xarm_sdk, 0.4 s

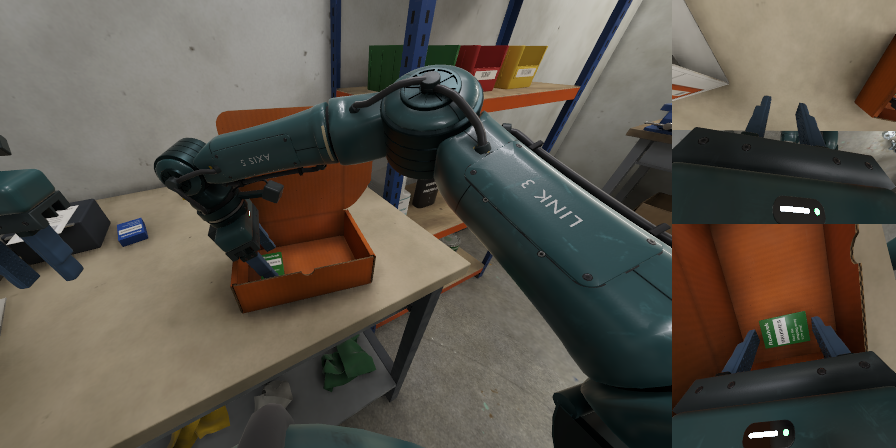R 457 27 890, 2 -35 -94, -100 -4 0, 74. L 387 277 995, 1 0 -100, 3 -100 0, 36. Base. Camera 114 -20 1214, 78 -19 -60, -24 -97 0
right.set_servo_cartesian([457.1, 27.5, 890.2, -179.8, -20.6, -87.6])
right.set_gripper_position(571)
left.set_servo_cartesian([387.4, 276.6, 994.7, 179.9, -0.8, 1.7])
left.set_gripper_position(277)
base.move(0.0, 0.0, 0.0)

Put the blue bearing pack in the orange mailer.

right.set_servo_cartesian([452.7, 13.4, 972.0, -180.6, -19.7, -83.9])
left.set_servo_cartesian([470.6, 296.9, 975.1, 180.6, -3.7, 9.1])
left.set_gripper_position(563)
base.move(0.0, 0.1, 0.0)
